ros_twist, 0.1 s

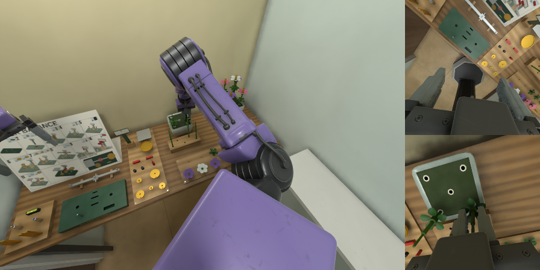R 519 -506 128, 7 -5 -100, -59 -81 0, 21. L 565 37 404, 0 0 -100, 0 -100 0, 94. Base. Head -55 52. Camera 94 -62 730, 35 -50 -79, -82 -57 0

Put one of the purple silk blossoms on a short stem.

right_twist: {linear: {x: 0.000, y: 0.002, z: 0.193}, angular: {x: 0.00, y: 0.00, z: 0.00}}
right_gripper: {position: 0.021}
left_twist: {linear: {x: 0.000, y: 0.000, z: 0.000}, angular: {x: 0.00, y: 0.00, z: 0.00}}
left_gripper: {position: 0.094}
cmd_vel: {linear: {x: 0.000, y: 0.000}, angular: {z: 0.00}}
head: {pan: 0.00, tilt: 0.00}
